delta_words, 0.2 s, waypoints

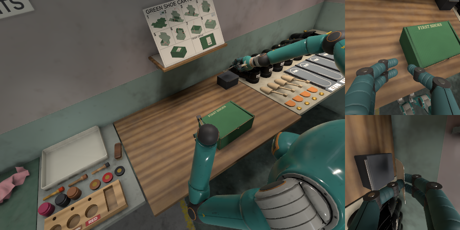R 350 631 1066, -43 50 75, -25 -87 43, 0, tips 0 -4 144, 12 8 146, -12 7 147. L 66 639 499, 5 79 61, 97 -19 17, 18, tips 0 18 145, 12 -17 147, -12 -17 146. Base. Camera 824, -10 70 71, 99 14 0

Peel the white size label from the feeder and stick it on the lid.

R left 16 up 3 near 44 tipaway 0t500517491i500484492m500483492 L right 0 open 1t500500500i500500500m500500500
